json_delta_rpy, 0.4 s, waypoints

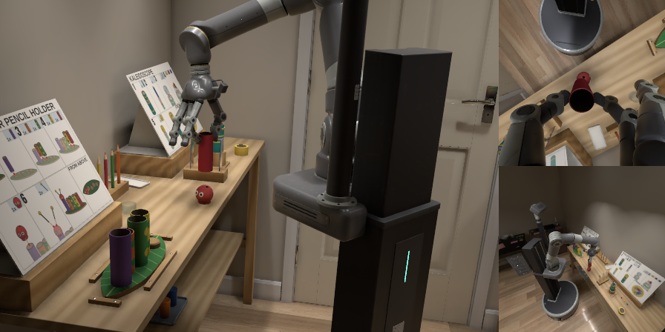R 466 150 204, -17 -1 -99, -8 100 1, 37, tips 0 -32 176, 30 100 174, 0 29 178, -30 97 176. Base. Camera -849 1088 612, 73 -62 -29, -63 -77 4

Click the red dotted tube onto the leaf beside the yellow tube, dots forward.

{"arm": {"position": {"x": -61.3, "y": 89.2, "z": 9.4}, "rotation": {"roll": 0.3, "pitch": 0.1, "yaw": -13.6}, "grip": 0.15, "thumb": {"thumb_x": 0.0, "thumb_y": 9.9, "thumb_z": -2.7}, "index": {"index_x": 0.0, "index_y": -3.9, "index_z": 1.5}, "middle": {"middle_x": 0.0, "middle_y": -16.1, "middle_z": -4.7}, "ring": {"ring_x": 0.0, "ring_y": -2.3, "ring_z": 1.1}}, "base": {"forward": 0.1, "left": 0.0, "turn_left": 0.0}}
